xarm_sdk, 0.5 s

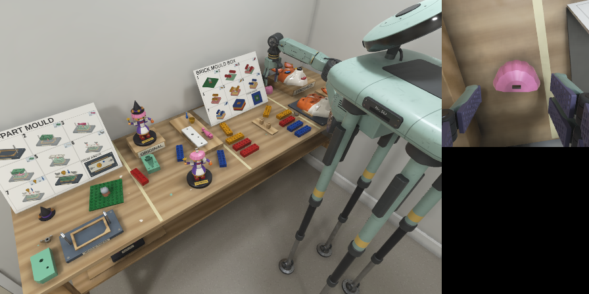R 855 -38 84, 0 -1 -100, -5 100 -1, 69. Base. Camera -371 784 840, 69 -27 -67, -37 -93 -1
arm.set_servo_cartesian([855.0, -38.0, 84.3, -179.6, 0.1, -176.9])
arm.set_gripper_position(489)
base.move(0.0, 0.0, 0.0)

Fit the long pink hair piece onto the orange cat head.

arm.set_servo_cartesian([855.4, -36.6, 27.9, -180.3, 0.2, -176.4])
arm.set_gripper_position(545)
base.move(0.0, 0.1, 0.0)
